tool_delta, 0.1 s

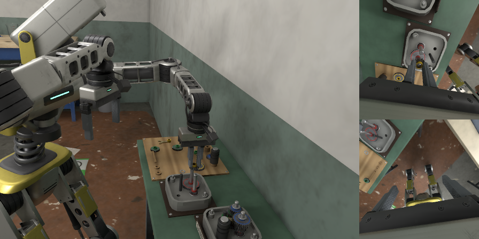R -189 333 690, 0 100 0, -37 0 -93, 110. L 76 496 787, 0 100 0, -97 0 -23, 17. Base. Camera 621, 2 40 92, 100 -5 0

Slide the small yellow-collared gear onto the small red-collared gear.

L506500501500500500483
